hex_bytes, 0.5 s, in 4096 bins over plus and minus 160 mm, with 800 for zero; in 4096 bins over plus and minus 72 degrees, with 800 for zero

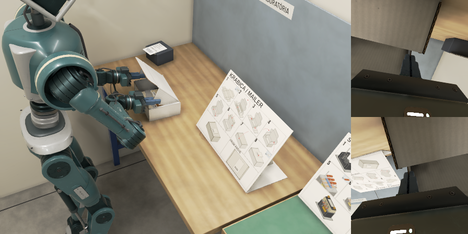R -72 1032 1321, 91 20 36, -37 -1 93, 2. L -152 1031 1520, 91 18 37, -38 2 92, 2. Base. Camera 1136, 1 65 76, 100 -1 0

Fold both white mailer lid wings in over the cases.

8068017E87FF800803709800800800800800800FFB800800800
